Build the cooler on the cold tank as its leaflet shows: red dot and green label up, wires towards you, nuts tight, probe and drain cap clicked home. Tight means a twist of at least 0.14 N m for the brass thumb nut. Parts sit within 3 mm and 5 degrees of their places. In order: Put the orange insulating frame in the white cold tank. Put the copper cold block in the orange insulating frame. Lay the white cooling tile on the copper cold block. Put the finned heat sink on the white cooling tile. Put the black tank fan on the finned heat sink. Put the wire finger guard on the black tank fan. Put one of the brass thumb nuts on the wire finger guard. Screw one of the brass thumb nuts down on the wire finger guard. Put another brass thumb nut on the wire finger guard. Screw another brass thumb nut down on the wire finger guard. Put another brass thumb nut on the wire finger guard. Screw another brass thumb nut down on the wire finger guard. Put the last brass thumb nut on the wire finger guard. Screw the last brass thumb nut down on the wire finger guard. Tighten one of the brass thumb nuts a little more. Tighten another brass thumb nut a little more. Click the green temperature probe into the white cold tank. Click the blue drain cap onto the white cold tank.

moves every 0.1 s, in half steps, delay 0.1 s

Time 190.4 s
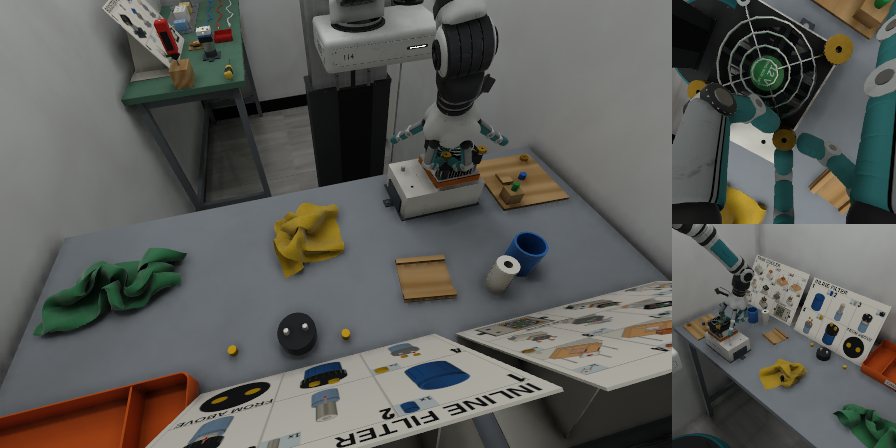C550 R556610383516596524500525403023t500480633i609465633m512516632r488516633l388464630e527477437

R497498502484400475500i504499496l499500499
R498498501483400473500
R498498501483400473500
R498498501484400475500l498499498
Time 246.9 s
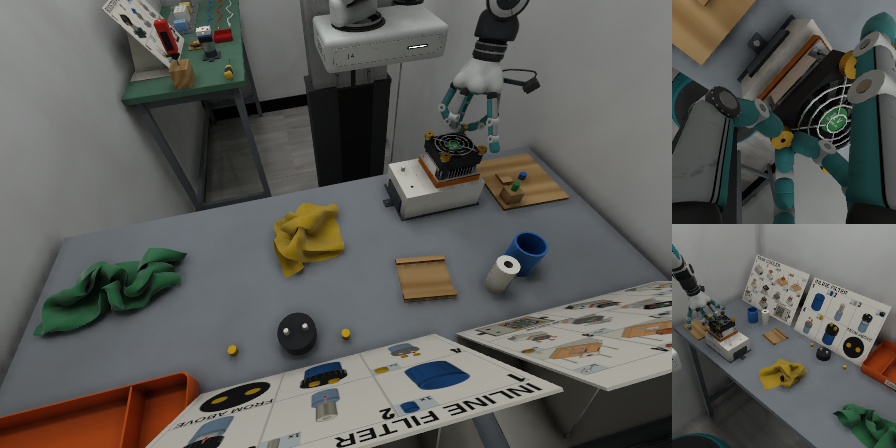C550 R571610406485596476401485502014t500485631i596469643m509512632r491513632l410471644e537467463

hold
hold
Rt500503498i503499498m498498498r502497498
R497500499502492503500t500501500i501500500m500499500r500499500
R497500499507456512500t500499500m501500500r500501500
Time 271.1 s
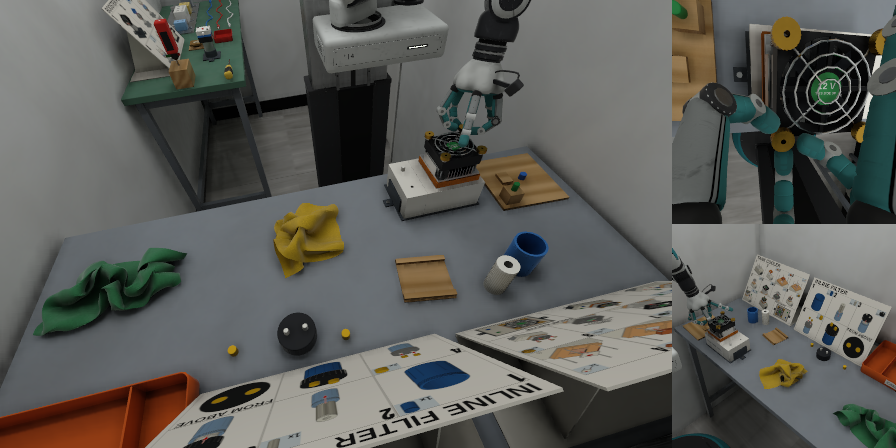C550 R570610406484595474414500552022t500481632i611464631m511516632r488516633l388464630e537467463

Rt500505500r503496500
Rt500502500m499498500r501499500
Rt500502498i501500499m500499499r502498498l501500501
R497500499t500504496i498500502m499498497r503496496l505502505
R497500499499502498500i494502505l506502505
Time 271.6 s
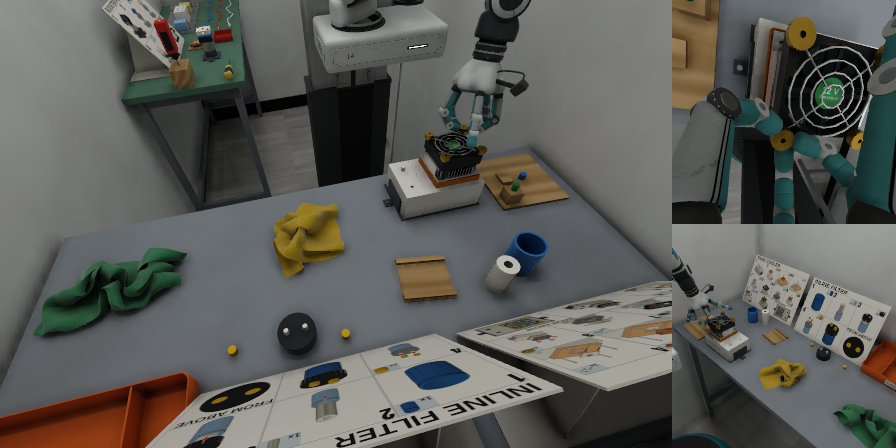C550 R570610406484596475413499549016t500484633i610464632m509513632r490514633l388464630e537468463

R497498499495530492500t500505497i493502506m498497498r503495497l506502505
R498496501488570481500i494502505m498498499l506502505
R498498501484594475500i494502505r503495497l506502505
R497498499485600472500t500505496m497497498r503494496l506502505
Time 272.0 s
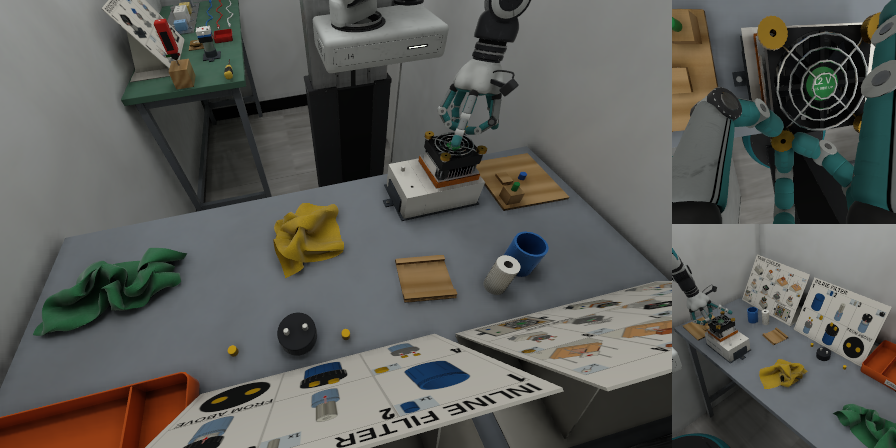C550 R570610406484595474442512580015t500485633i603467638m509512632r491514633l396466637e537467463

R497498499485600472500t500506496r503494496l506502504
R499498498484600475500t500507495r503493496l503501502
R499498498484600475500
R499498498483600473500l503501502
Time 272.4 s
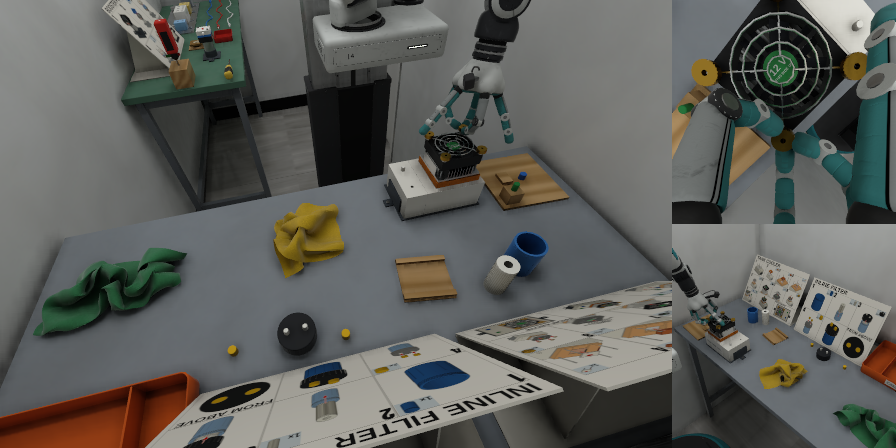C550 R570610406484595475514527595015t500485633i600467640m509511631r491514632l401468640e537468463

R499498498483600473500
R499498498485602472500
R498500497485602472500
R496500498483600473500
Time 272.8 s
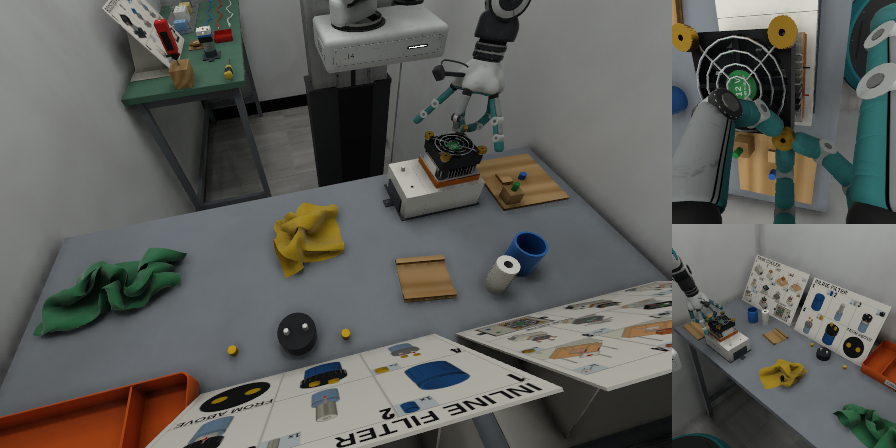C550 R570610406485596475579527555014t500485633i600467640m509512631r491514632l404469642e537467463

R496498498483600473500
R498498497483600473500t500506494m496499499
R496500498484600475500
R496500498486600474500
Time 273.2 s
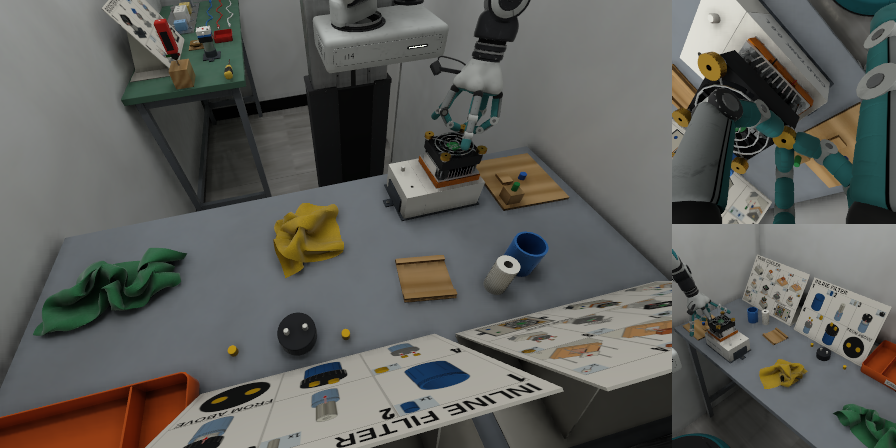C550 R570610406484595475598512484014t500486632i600467640m510512631r491513633l404469642e537468463

R498498497485602472500
R498498497483602473500
R497498499483600473500
R499498498485600472500
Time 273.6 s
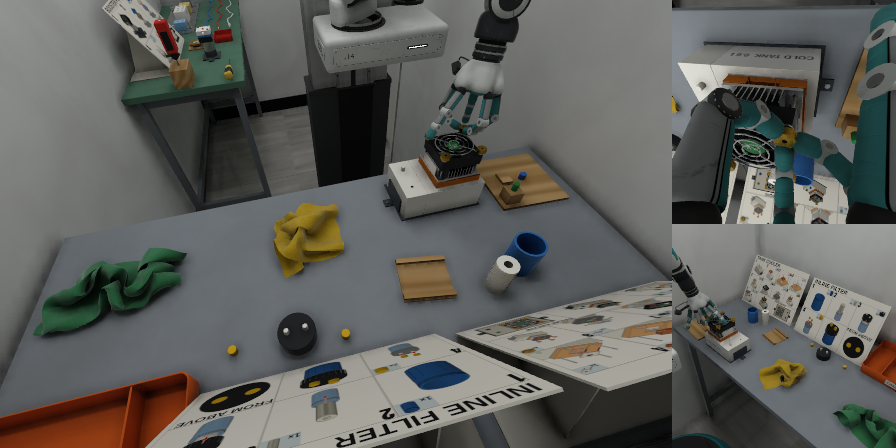C550 R570610406484595475561489422014t500486631i600467640m510512631r491513633l404469642e537468463

R498498497485600472500
R498498497483600473500t500505498m494498498r503494494
R498498497483600473500
R498498497485602472500
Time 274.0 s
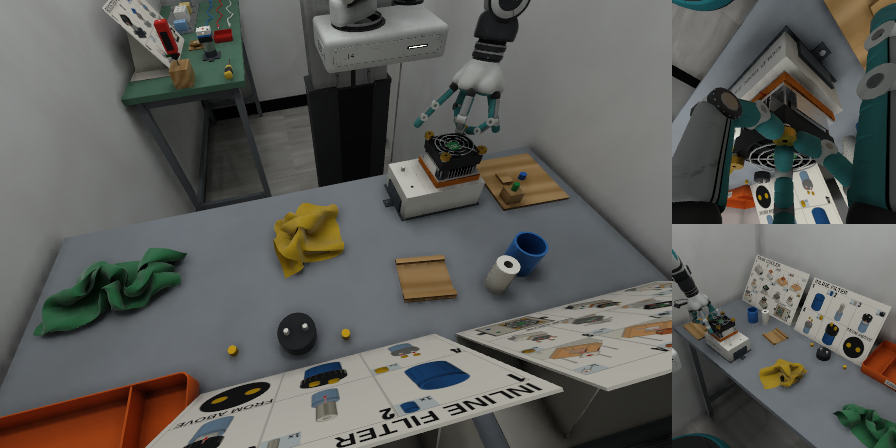C550 R571610406484595474490473404014t500486630i600467640m510513633r491512632l404469642e537467463

R496500498485602472500
R496500498486600474500
R496500498484600475500
R496500498483600473500t500505498m495496496r505495496
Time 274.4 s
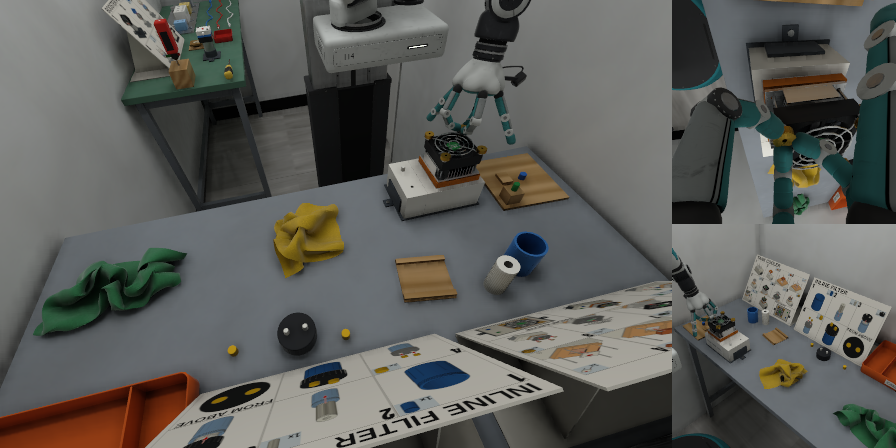C550 R571610406484596475424472442014t500486631i600467640m508513633r490512632l404469642e537467463

R496500498483600473500
R494500499486598474500t500504498m496496496r505496496
R494500499491568482500t500502499m499499499r502498499
R496500498496524493500t500500499m500501500r499500500
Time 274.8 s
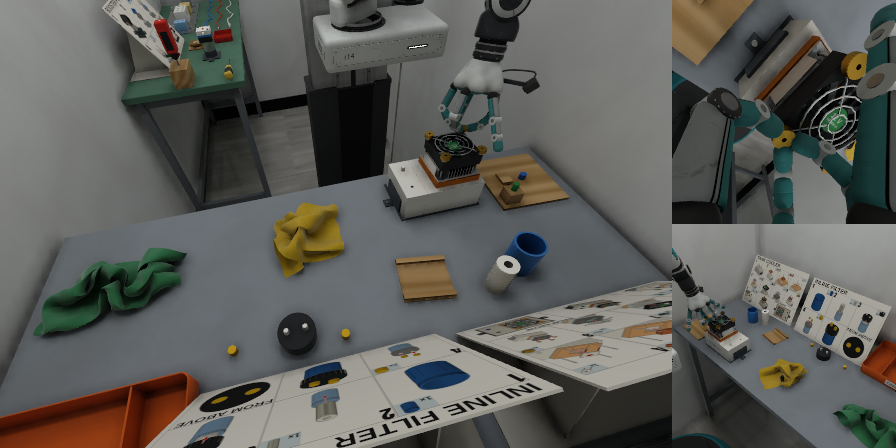C550 R571610406485596475401485503014t500485632i600467640m508513633r490512631l404469642e537467463

R496502498503470508500t500500499m500501500
R497502499510426520500t500500499m501501500r499501500
R496500500516404525500t500499499m501501500
R496500500517398527500t500498500m502503500r500503500
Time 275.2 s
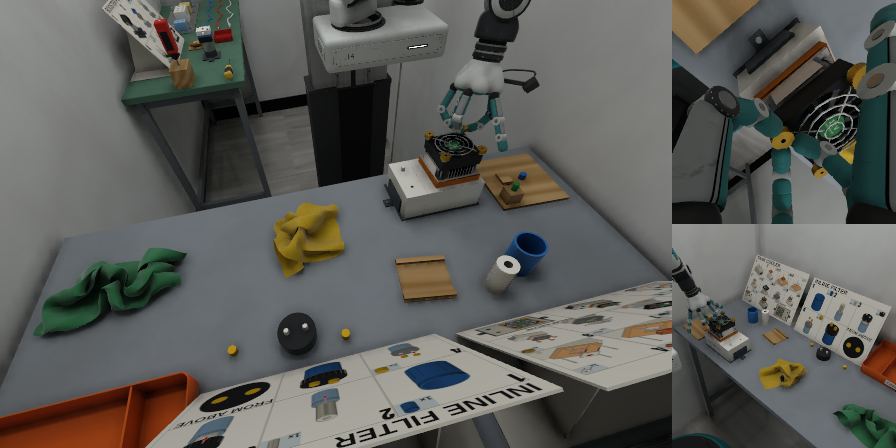C550 R571610406485596475411476462018t500484631i600467640m509514633r488513632l404469642e537467463

R496500500515398528500t500498500
R497500502515398528500
R497500502517398527500
R496498500517398527500
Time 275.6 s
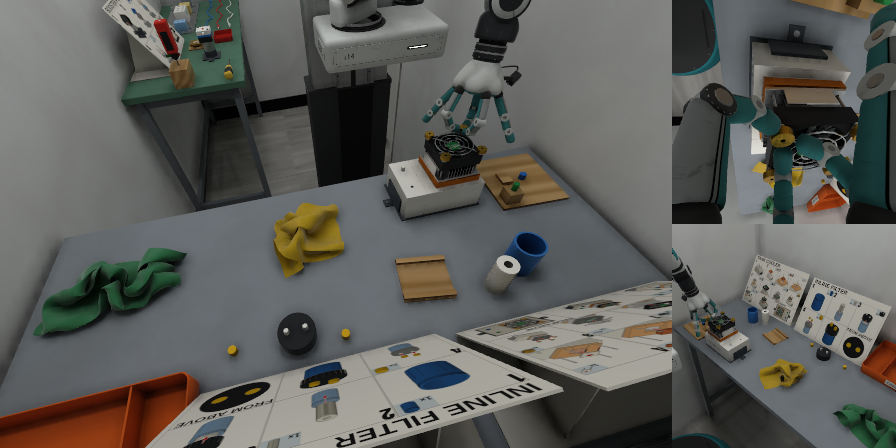C550 R570610406485596475467471410022t500481631i600467640m510517633r488515632l404469642e537468463

R497498499515400528500
R498498501514400526500
R498498501516400525500
R497498502517400527500r500499500
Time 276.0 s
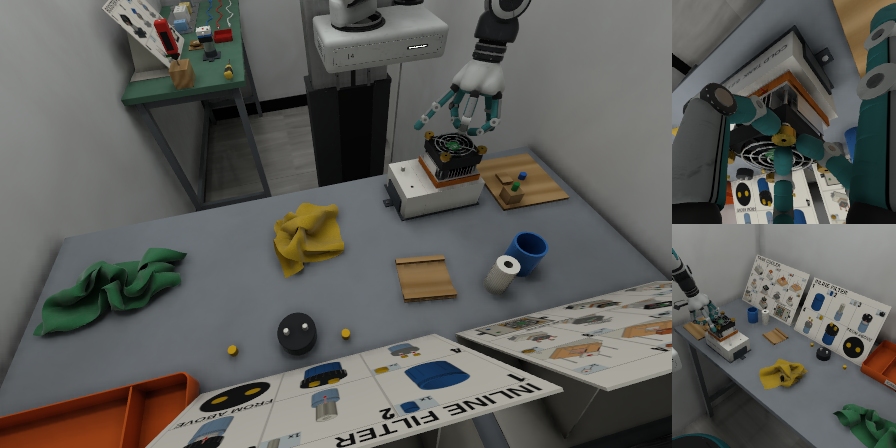C550 R570610406485596475541483411022t500481631i600467640m510517633r488515632l404469642e537467463

R498498501515400528500t500500501i506498496m501500500r500500501l493498495
R498500501514400526500t500499501i507498495l491497494
R498500501516400525500t500499501r500501500l491497493
R498498501517400527500i504499496m501499500r500501500l491497493
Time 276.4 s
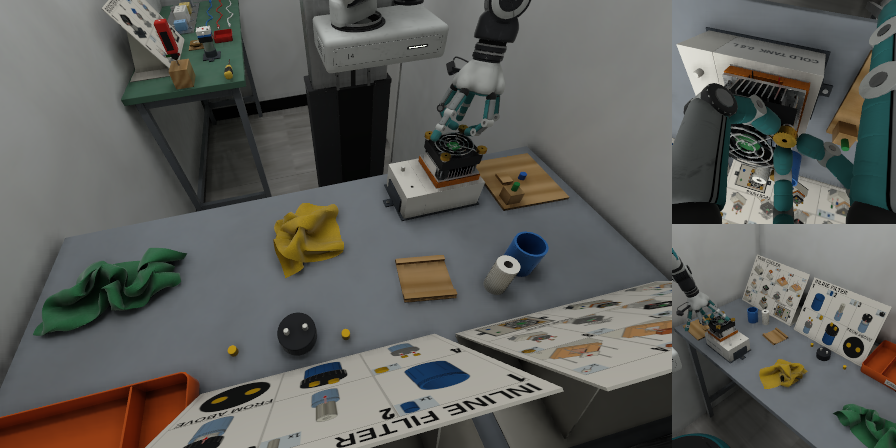C550 R570611406485596475592505462023t500481632i606466636m511517633r488515633l396466637e537468463

R498498501515400528500i505498495l492497493
R498498501514400526500i506498494l493498494
R497498502516398525500
R496498500517398527500
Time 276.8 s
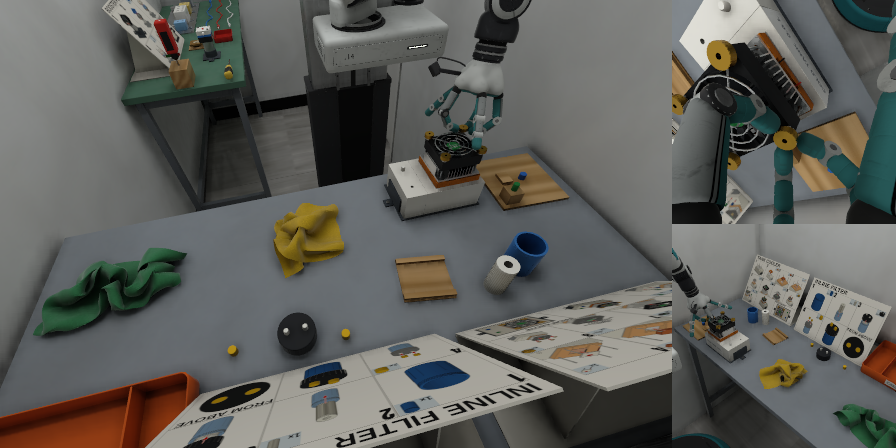C550 R571610406485596475590524535023t500481632i611464630m512516633r488516632l388464630e537467463

R497498499515400528500
R498498501514400526500
R498498501516400525500
R497498502517400527500
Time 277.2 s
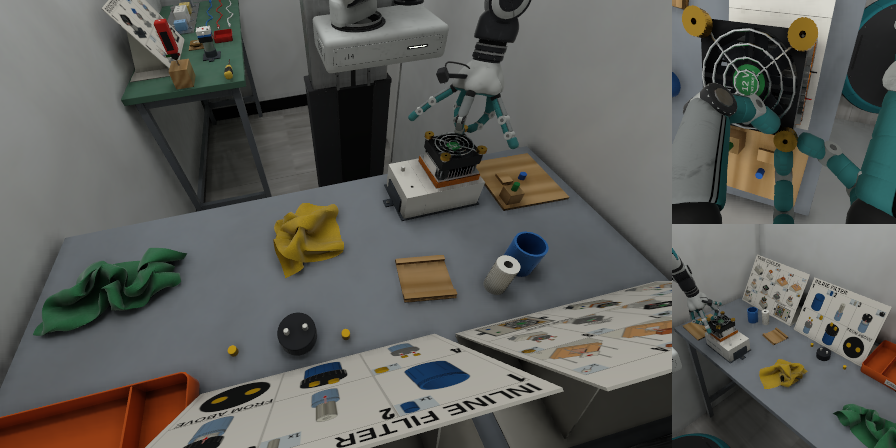C550 R570610406485596475537529588023t500481632i612464629m512516633r488516632l387464629e537468463

R498498501515400528500
R498498501514400526500
R498498501516400525500
R497498502516400525500
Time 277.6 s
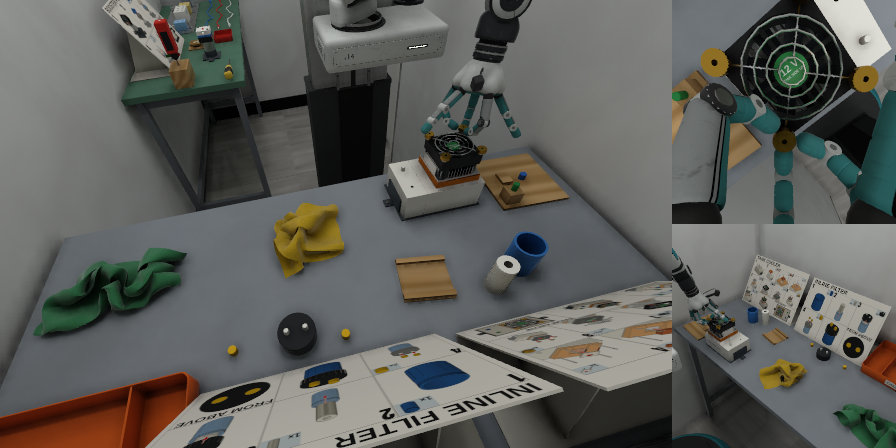C550 R570610406484595475462518591024t500481632i612464629m512516633r488516633l387464629e537468463

R498498501516400525500
R498500501516404525500t500501501m499499500r501499500
R497500499511438517500t500504501m497496500r503496500
R496498500503476505500t500505500m496496500
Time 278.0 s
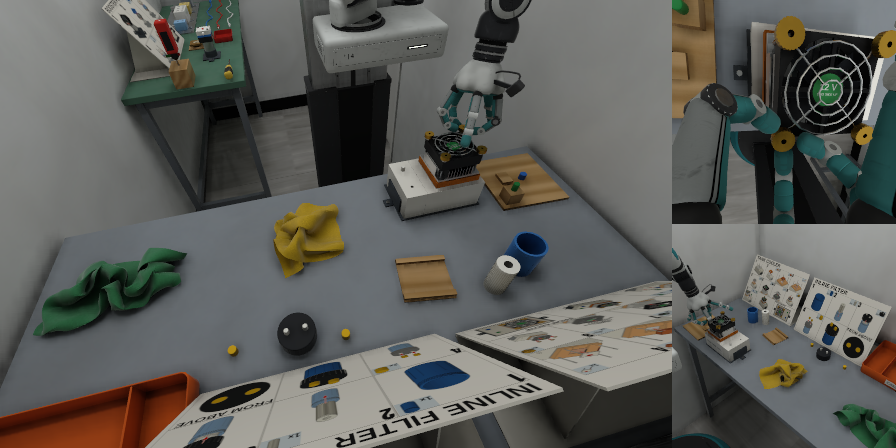C550 R571611406484596475414499551021t500482633i612464629m511515633r489515633l387464629e538468463

Rt500505500m496496500r503496500
Rt500501498i500500501m499499498r501499498
Rt500503496i498501502m499499497r502498496l503501502
Rt500504496i494502505m499498497r503497496l507502506
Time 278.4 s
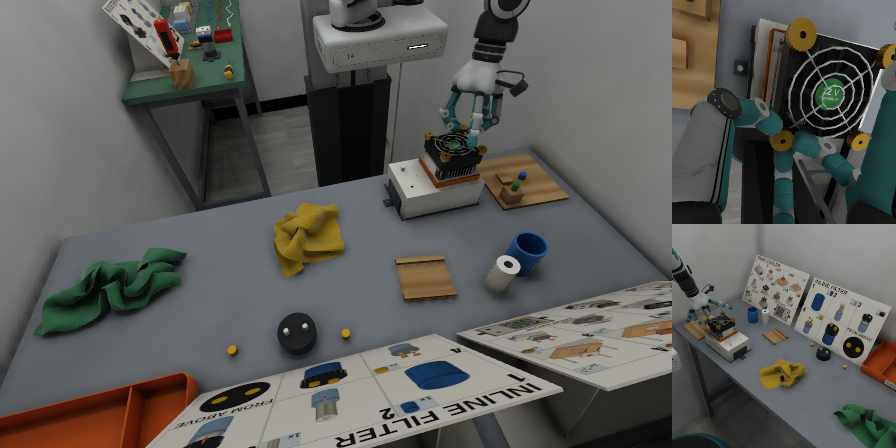C550 R570610406485596475413499549016t500484633i612464630m509513632r489514633l388464630e537467463

R498498501499506498500i494502505
R498496501494538490500i494502505l506502505
R498496501488576481500i494502505m498498499l506502505
R498498501484596475500t500504497i494502504l506502505
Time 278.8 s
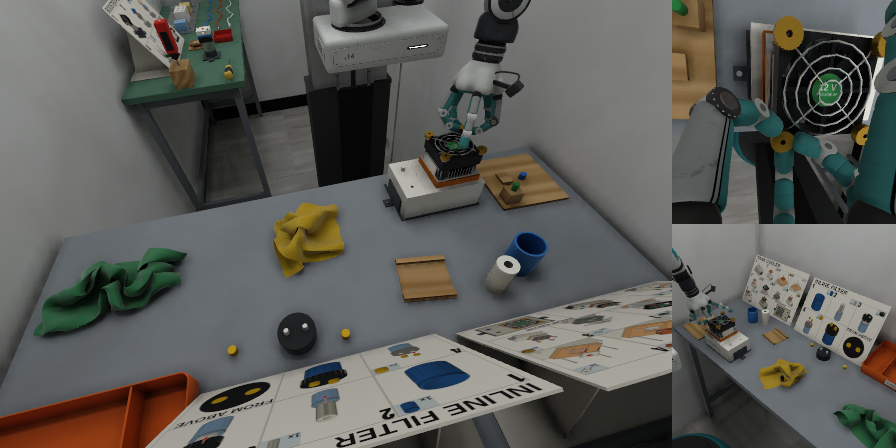C550 R570611406484596475430507571016t500484632i605466636m509512632r490514632l396466637e537468463

R498498501483600473500t500505496i494502504m497497498r503495497l506502504
R498496501485600472500t500506496i493502504m496497497r503494497l504501502
R498498501485600472500i493502504l502500501
R499498498483600473500i493502504l504501502
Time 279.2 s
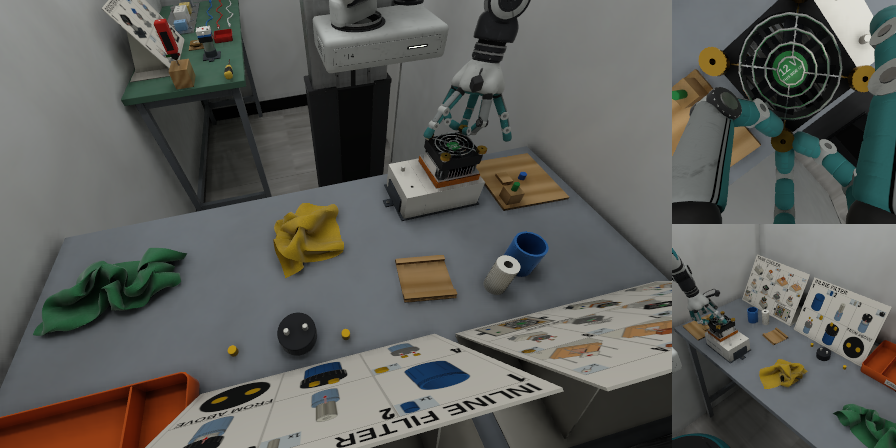C550 R570610406485596475499525597015t500485632i597469641m509511631r491514632l402468640e537467463

R499498498484600475500i495502503l506502503
R499498498484600475500t500506495i495502503m497498498l505502503
R499498498483602473500i496501502r502493496l505502502
R499498498483602473500
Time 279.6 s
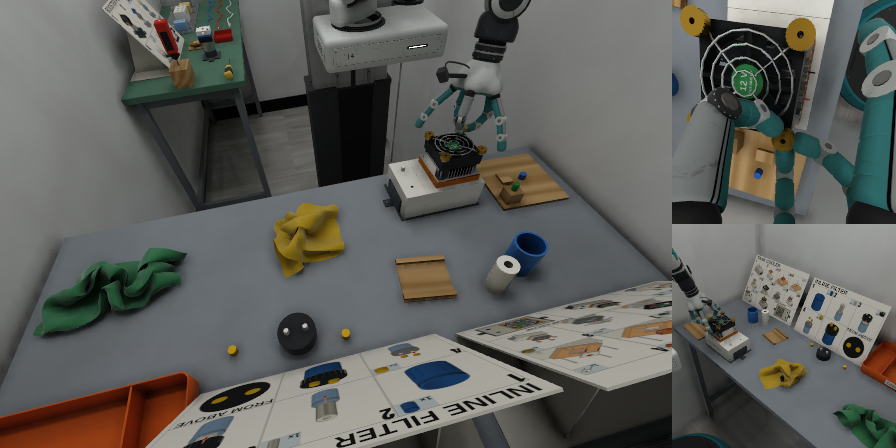C550 R570610406484595475568529567015t500485632i591471644m509512631r491514632l407470643e537468463

R499498498485600472500m496498499l503501501
R498500497485600472500
R498500497483600473500
R498498497483600473500
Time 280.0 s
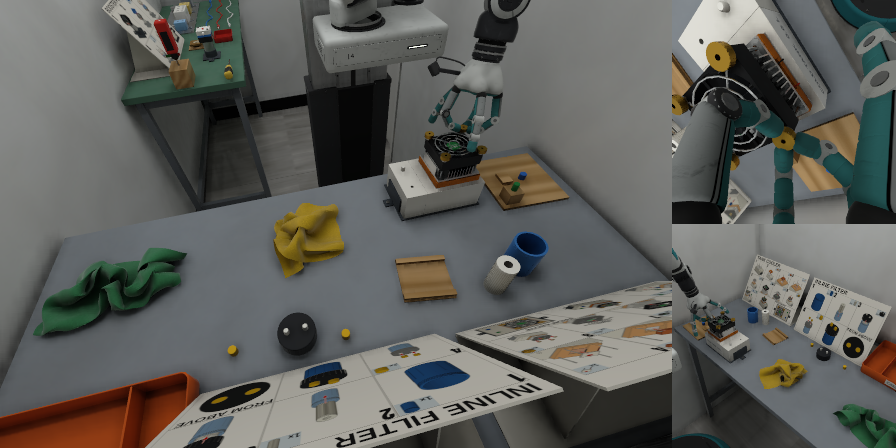C550 R570610406485595475599516499014t500486632i590471645m510512631r490513632l410471644e537468463

R498498497485600472500
R496498498485600472500
R496498498486602474500
R498500497486602474500
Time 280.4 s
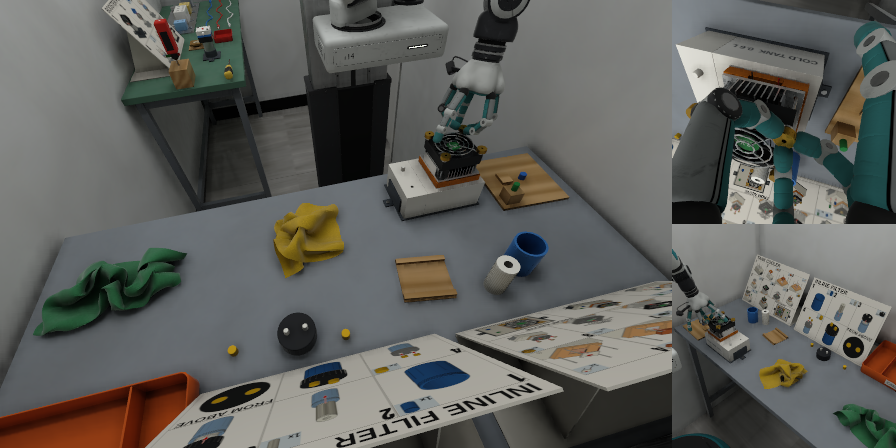C550 R570610406485596475573494432015t500486631i590471645m510512632r490512632l410471644e537467463

R498500497484600475500
R498500497483600473500t500505497m494498497r504496496l501500501
R496500498483600473500
R496498498485600472500
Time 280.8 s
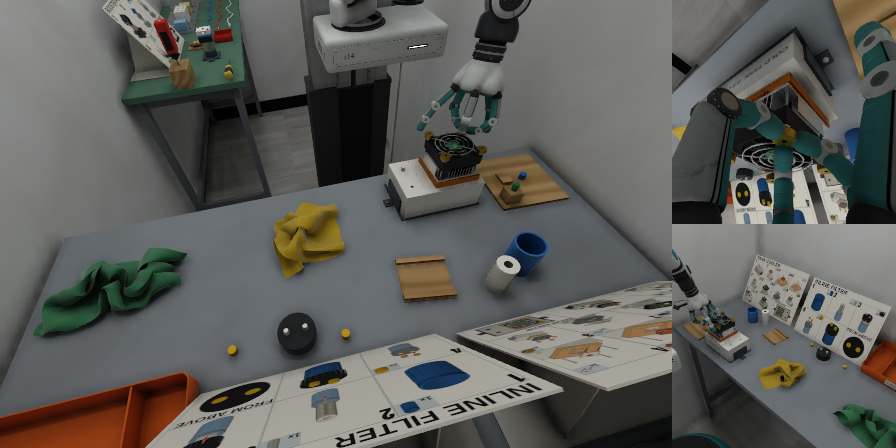C550 R570610406484595475505475403014t500486630i590471645m510512633r491512632l410471645e537468463

R498500497485600472500
R496500498483602473500
R496500498483602473500
R496500498485600472500t500504499m494496496
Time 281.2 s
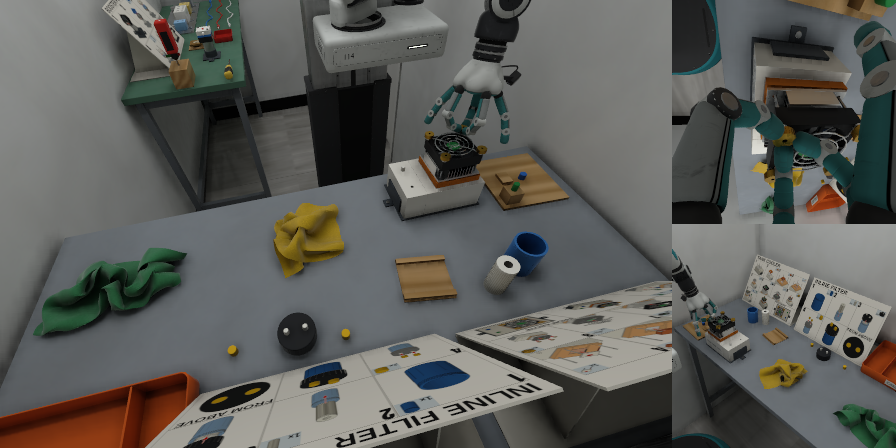C550 R571610406484595474434471431014t500486630i590471645m509513633r491512632l411471645e537468463

R496500498485600472500
R494500499484600475500
R494500499485594476500t500503499m497497497r503497497
R494502499490558485500t500501499m499499499r501499499
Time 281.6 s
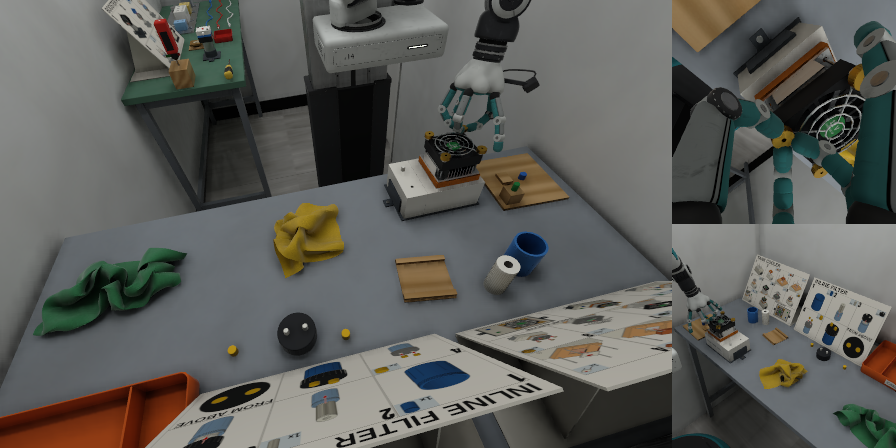C550 R571610406484595475402483496014t500485631i590471645m508513633r490512631l411471645e537467463

R494502499498514497500t500500499m501500500r500500501
R497502499506462510500t500500499m501501500r500501501
R497500499513420520500t500500499m501502500
R496500500516400525500t500499500r500502500
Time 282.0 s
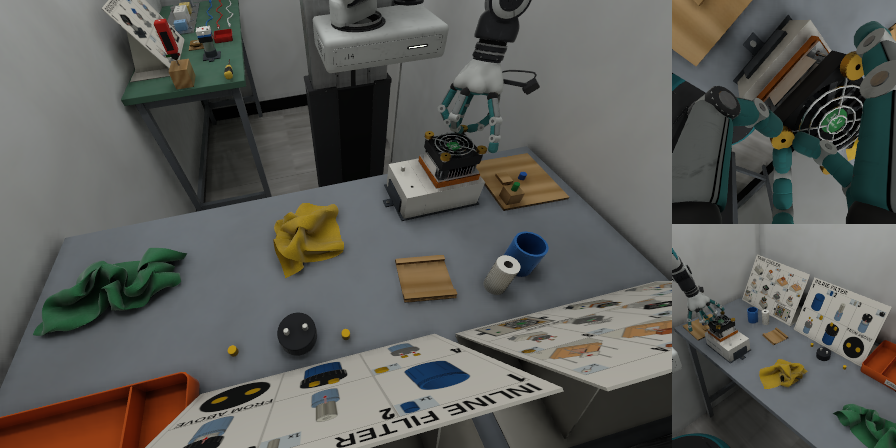C550 R571610406485595475405479477017t500484631i590471645m509514633r489513632l411471645e537468463

R496500500517398527500t500498500m501502500r499502500
R496500500515398528500t500498500r499502499
R496500500515398528500r500501500
R495500503515398528500
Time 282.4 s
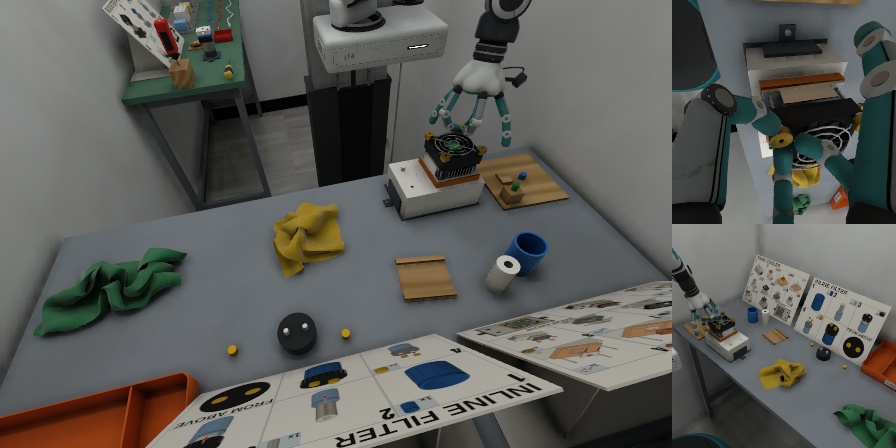C550 R571610406485595474452470417022t500481631i590471645m510515633r488515632l411471645e537468463

R497500502517398527500
R497498502517400527500
R497498499517400527500t500501499
R498498501514400526500
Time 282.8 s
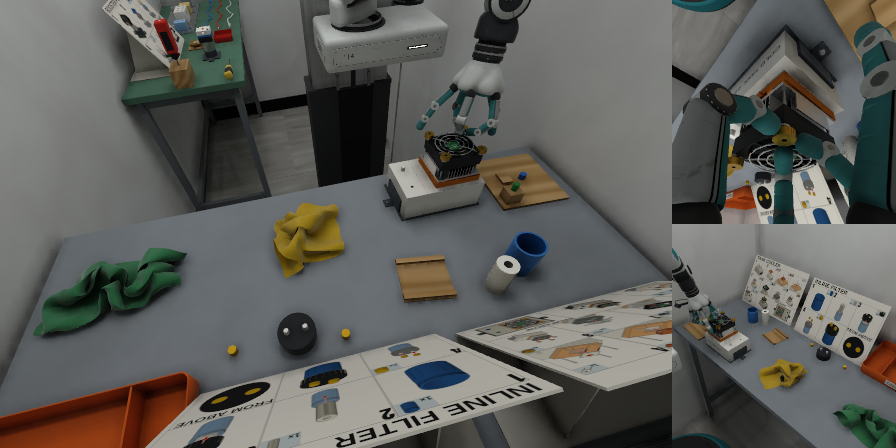C550 R570610406484596475527480406021t500481631i590471645m510515633r489515632l411471645e537468463

R498498501514400526500t500500501i509497495m501501500l491497495
R498498501516400525500t500500501l495499497
R498500501517400527500i511497494l489497493
R498500501515400528500t500499501i510497493r500501500l488496492
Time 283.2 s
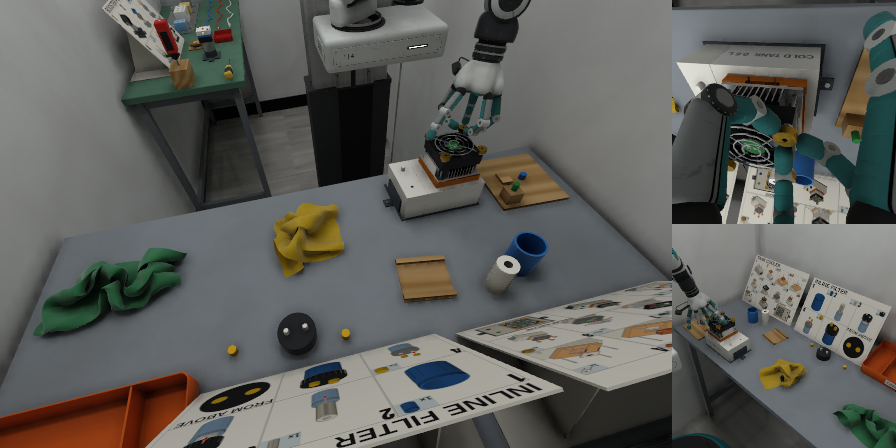C550 R570611406485596475586500448022t500482631i598468640m511516633r489515632l404469641e537468463

R498498501515398528500i510497493l486495490
R498498501516398525500i509497493l489496492
R497498502516400525500i507498495l493498494
R497498502514400526500i505498496
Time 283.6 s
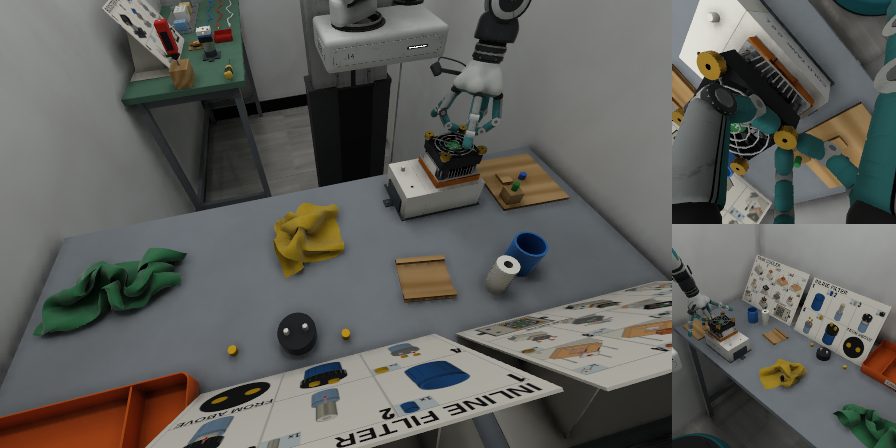C550 R570611406485596475596521521023t500481632i610464632m511516633r489516632l389464631e537468463

R498498501515400528500
R498498501517400527500
R497498499517400527500
R497498499516400525500
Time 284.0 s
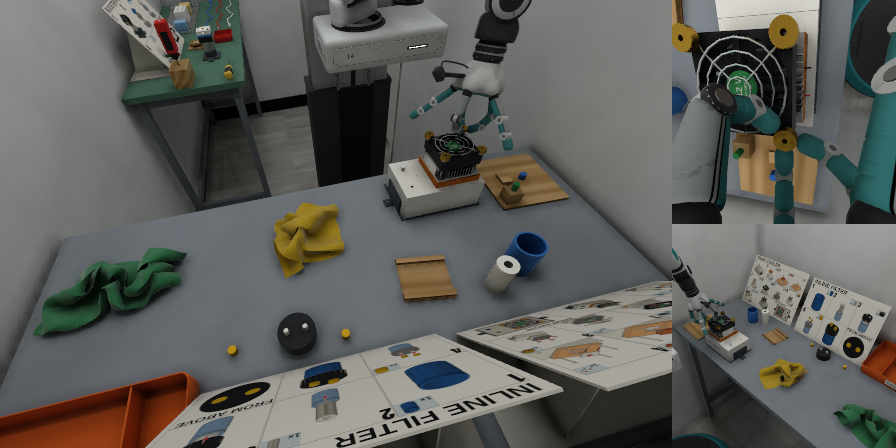C550 R570611406484596475550529581023t500481632i612463629m511517633r489516632l388464630e538468463

R497498502514400526500
R497498502514400526500
R497498502516400525500
R498498501516400525500
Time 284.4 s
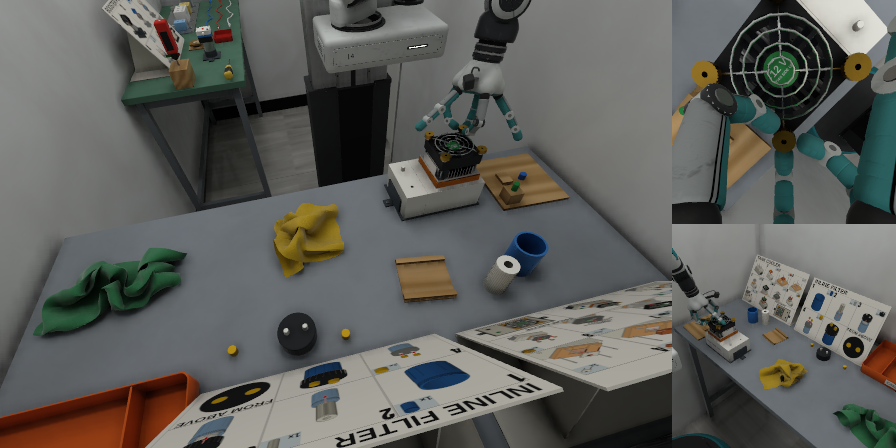C550 R570611406485596475477521595023t500481632i612463629m511516633r488516632l388464630e537468463

R498498501514400526500
R498500501515400528500
R498500501515408524500t500502500m499498499r501499500
R498498501509444514500t500505500m497495499r503496500
